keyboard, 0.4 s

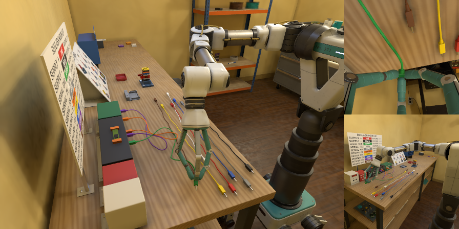R 72 485 431, 2 86 -51, 88 -26 -40, 6, tips 0 -12 199, 8 6 199, -5 3 197. Base. Camera 567, 0 53 85, 100 0 0

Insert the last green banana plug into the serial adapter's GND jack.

> a24 r9 w10 k2 e16 x6 thumb 0 1 0 middle -1 2 1
